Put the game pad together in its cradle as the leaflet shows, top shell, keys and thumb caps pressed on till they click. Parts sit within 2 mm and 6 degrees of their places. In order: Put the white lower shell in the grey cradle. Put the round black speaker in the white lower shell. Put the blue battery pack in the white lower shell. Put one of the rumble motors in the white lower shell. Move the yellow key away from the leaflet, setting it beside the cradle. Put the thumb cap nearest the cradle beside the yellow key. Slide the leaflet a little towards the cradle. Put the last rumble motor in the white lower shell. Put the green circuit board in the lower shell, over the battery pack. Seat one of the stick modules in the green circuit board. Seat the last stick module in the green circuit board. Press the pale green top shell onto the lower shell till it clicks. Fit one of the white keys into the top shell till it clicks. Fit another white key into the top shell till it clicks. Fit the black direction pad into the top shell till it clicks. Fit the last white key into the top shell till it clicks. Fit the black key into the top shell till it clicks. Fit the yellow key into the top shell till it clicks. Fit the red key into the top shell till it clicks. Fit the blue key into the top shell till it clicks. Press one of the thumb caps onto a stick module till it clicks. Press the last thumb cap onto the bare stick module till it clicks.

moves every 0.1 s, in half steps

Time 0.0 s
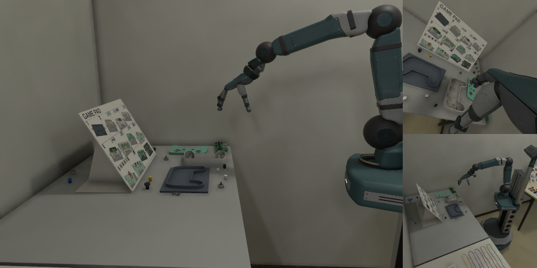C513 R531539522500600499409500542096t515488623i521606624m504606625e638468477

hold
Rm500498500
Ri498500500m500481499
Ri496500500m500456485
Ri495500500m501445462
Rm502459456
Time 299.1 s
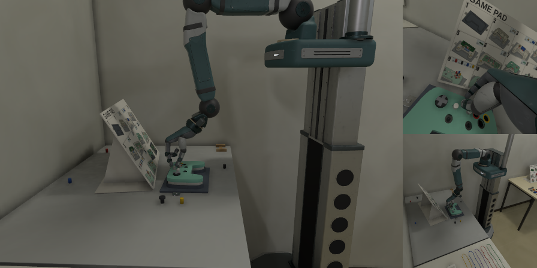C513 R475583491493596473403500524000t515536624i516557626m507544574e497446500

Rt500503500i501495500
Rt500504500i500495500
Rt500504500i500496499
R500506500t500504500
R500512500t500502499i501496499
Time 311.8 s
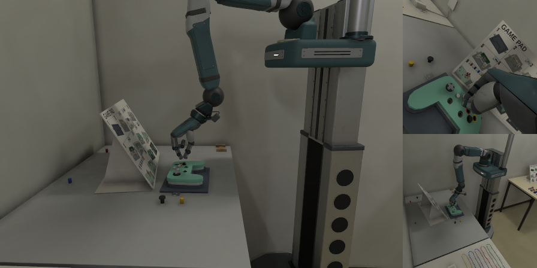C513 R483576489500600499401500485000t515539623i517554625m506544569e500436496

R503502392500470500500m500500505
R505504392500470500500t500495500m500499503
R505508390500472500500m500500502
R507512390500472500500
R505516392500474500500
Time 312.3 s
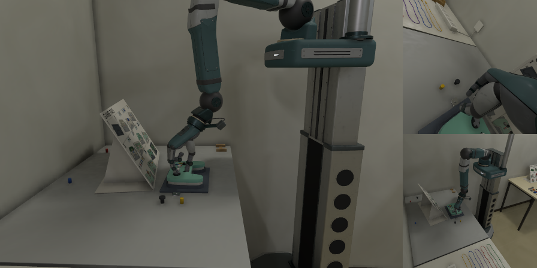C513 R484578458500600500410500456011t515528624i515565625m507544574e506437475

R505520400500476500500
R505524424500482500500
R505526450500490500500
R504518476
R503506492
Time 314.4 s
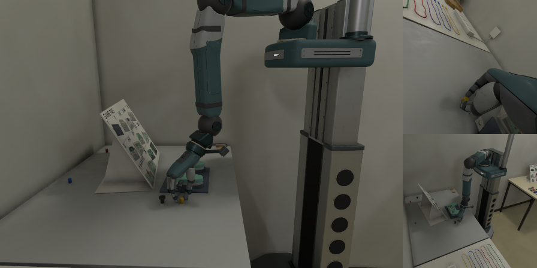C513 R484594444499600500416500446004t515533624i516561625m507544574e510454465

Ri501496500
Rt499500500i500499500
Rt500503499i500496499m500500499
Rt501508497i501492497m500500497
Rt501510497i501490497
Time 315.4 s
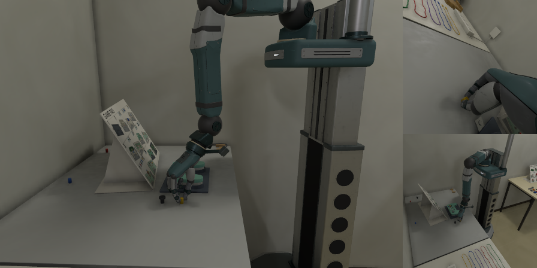C513 R484594444499600500416500446000t515536624i517558625m507544568e510454465

R500486500
R500460504500500500500m500500497
R498444526502502502500
R496444560506504504500
R494454586508506505500m500501498
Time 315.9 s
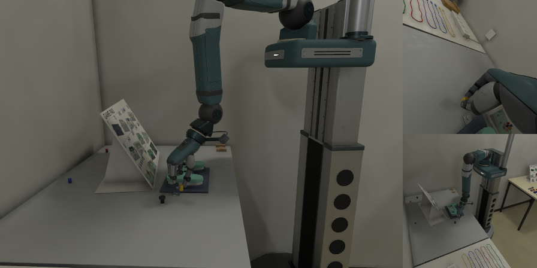C513 R484584450498600502415499447000t515536624i516558625m507544565e508444468

R491466600510508507500
R491476606512508507500
R491482610512510507500
R493488610512512505500
R491490612512512505500
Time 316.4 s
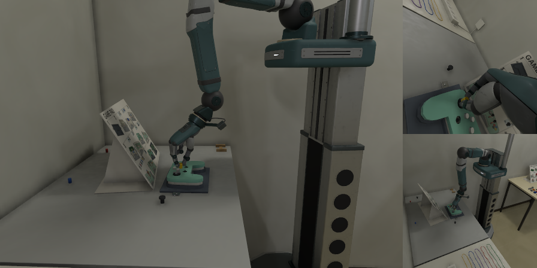C513 R482578478493599512411499454001t515536624i516558625m507545563e502437486

R491494612514512505500
R491500610514512505500
R492512594512512503500
R496522568508508503500
R497522540
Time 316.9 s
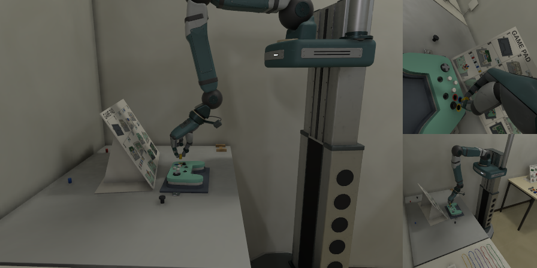C513 R480579503491597522407500463001t515536624i516558625m507545563e498440504

R499512518502502500500
R500502506
hold
hold
hold
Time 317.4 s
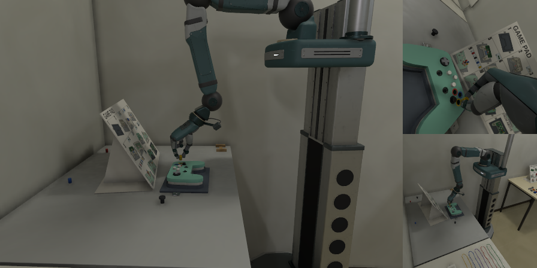C513 R479581505491597523407500464001t515536624i516558625m507545563e498441506

R500508502
R500516504500500502500
R500518504
R500514500
R502510496
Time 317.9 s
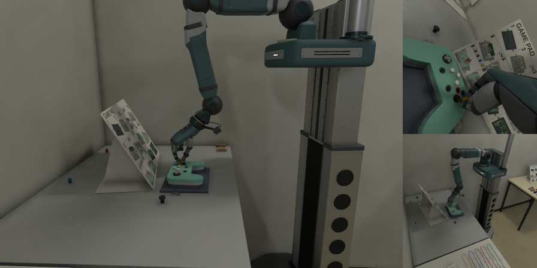C513 R480584505490597523407499464001t515536624i516558625m507545563e497445506

R502504494
R500502498494508498500
R498502502486520495500t502510497
R495504508476534494500
R495506512470542494500
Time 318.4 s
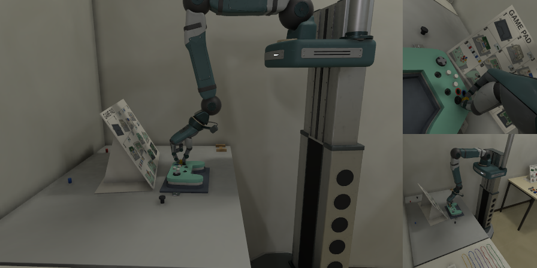C513 R479585505497599511402499482001t515536624i516558625m507545563e497445507

R497506508480530497500
hold
hold
hold
Rt502507498i501493498
Rt501502499i500498499
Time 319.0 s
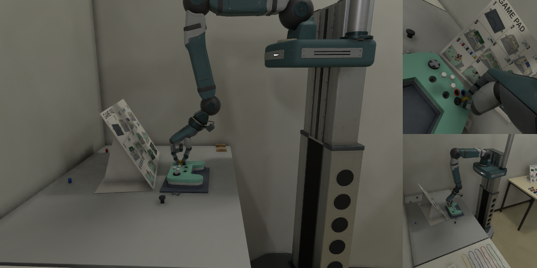C513 R479586506498600505400499491001t515536624i516557625m507545563e497446509

Rt500499500i500501500
Rt500497500i500503500
Rt500497500i500503500
hold
R500500500
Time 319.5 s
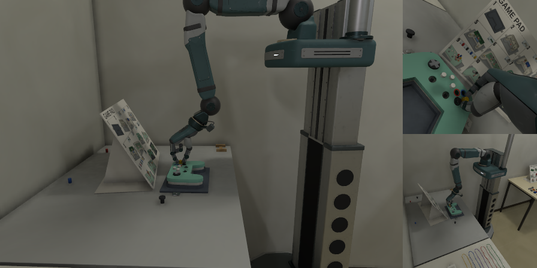C513 R479586506498600505400499491004t515534624i516560625m507545563e497446509

R500490500
R500482500
R502484500i499501500m500498503
Rm500499503
R500500500m500499507
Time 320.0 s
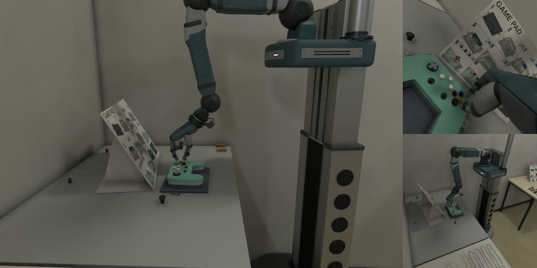C513 R479583506498600506400499491005t515532624i515561625m507544565e497443509

Ri500501500m499501505
Rt500504500i500496500m499500508
R498500502
R498502504
Rt500503500i501495500m500500501
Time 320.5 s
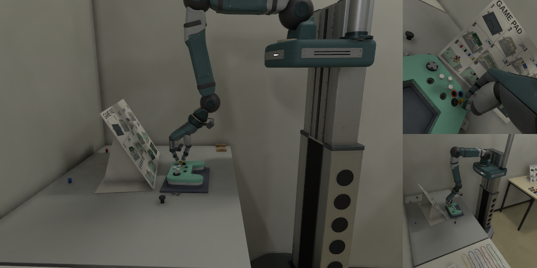C513 R479583506498600506400499491000t515536624i516558625m506543574e497443509

Rt500503500
Ri501495500
Rt500503501i500495500
Rt500503501i500496500
Rt500504500
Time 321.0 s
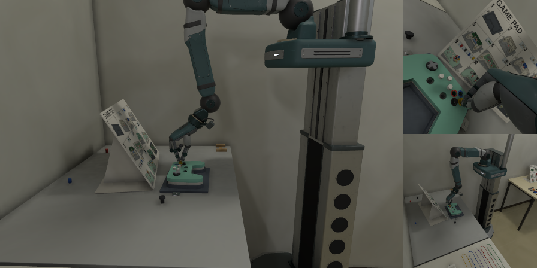C513 R479583506498600506400499491000t515539625i516553626m506543574e497443509

R500506500t500504499i501495499
R500512500t501512495i502487495m500500498
R500514500t500505498i501494498m500500497
R500516500t501513495i502487495m500500497
R500516500t503522491i504478490m500500497
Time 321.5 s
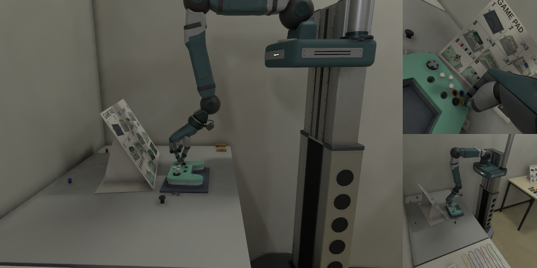C513 R479584506498600506400499491000t515540624i517551625m506544572e497445509

Rt503526488i505474487m500500497
Rm500500497
Rm500500497
R500510500500500498500t504525489m500500497
R500488498m500500497
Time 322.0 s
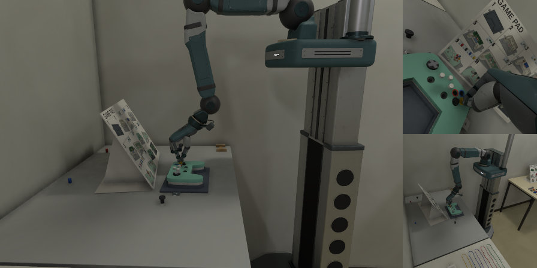C513 R479584506498600506400499491000t514542624i517550625m506544567e497444509

R503462492
R504438466496496500500t504516493i503484492m500500501
R508426436494490500500t502499499i499503500m500500505
R509430418494488500500t502488500i498516501m500499507
R510438410492486499500t501487501m500500506
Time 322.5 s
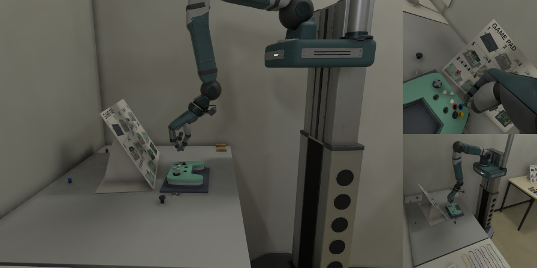C513 R480569495499600502401499485000t515539623i516554625m506543570e501429501

R512444407492486497500i499511500m500500502
R512444403490486497500m500501502
R513446401490486497500
R513448399492486497500
R513450399492486497500
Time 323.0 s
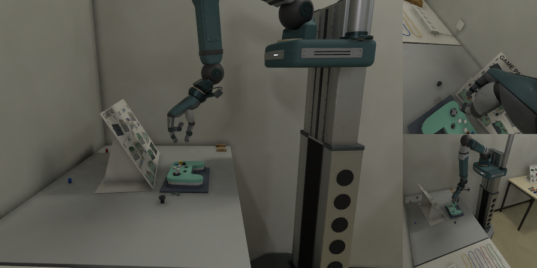C513 R483554469501600495404499472011t515528625i515565625m506544574e511414484

R513450399490488495500
R513450401490490495500
R512450405492490495500
R511460421494490498500
R508472442496494498500
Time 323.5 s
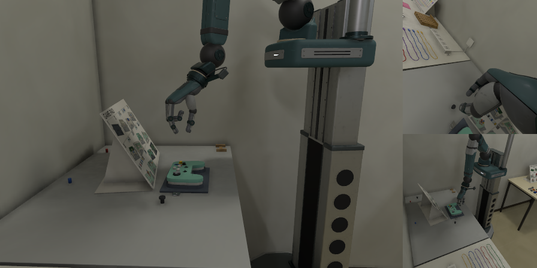C513 R486542445505599488407500462011t515528625i515565625m506544574e524403474

R504486468
hold
R502500498
R502500500500500500500
hold
hold
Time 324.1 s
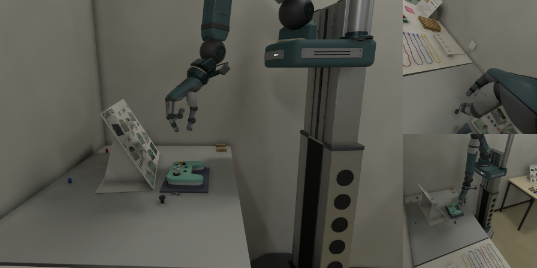C513 R487540441506599487408501461011t515528625i515565625m506544574e526402473

B500500498
R500500500 B501500491
B503500482
B505500473
B506500464
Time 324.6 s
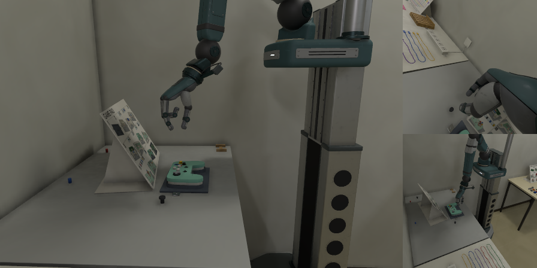C513 R481540447505599487406501467011t515528625i515565625m506544574e523402477

R498500502 B507500456
B508500449
B510499442
B511499435
B512499430
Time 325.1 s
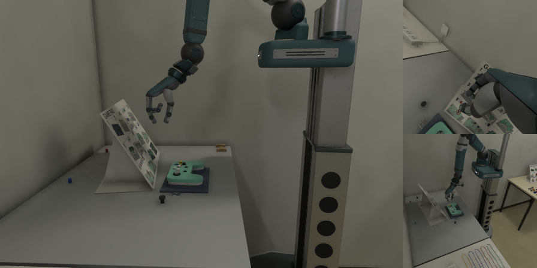C513 R465540474502599486401501488011t515528625i515565625m506544574e512402492

R500500502 B513499426
B513499422
B513499419
B514499418
B514499418
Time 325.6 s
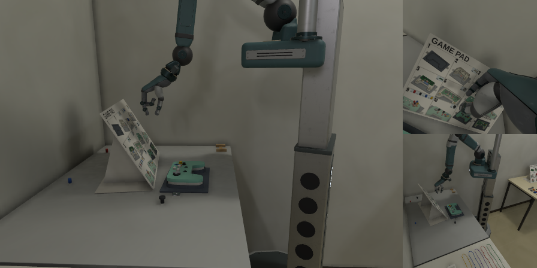C513 R453540515498599486402501518011t515528625i515565625m506544574e503402518

R500500502 B514499418
B513499420
B513499423
B512499427
B512499431
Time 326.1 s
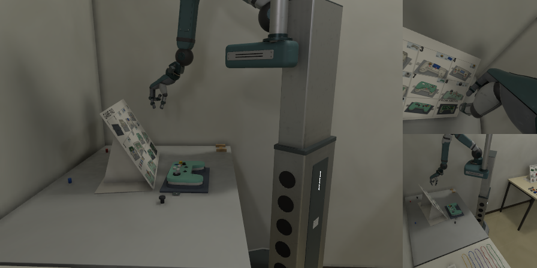C513 R453540557494599487411501545011t515528625i515565625m506544574e503402546

B511499437
B510499443
B508499450
R500500498 B507499458
B506500467
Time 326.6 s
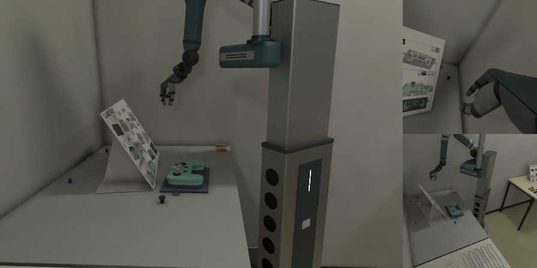C513 R460540584492599488421501562011t515528625i515565625m506544574e507402565

B504500476
B502500484
R500498498
hold
hold
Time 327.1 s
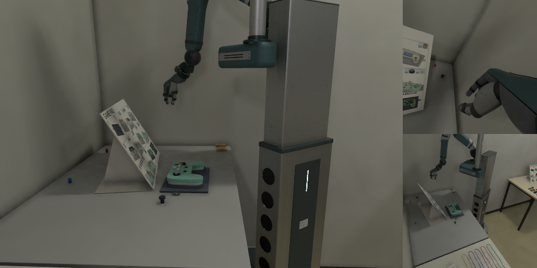C513 R461540589491599489424501565011t515528625i515565625m506544574e508402569

hold
R502500500
hold
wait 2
R500502500
R500510500e500510500
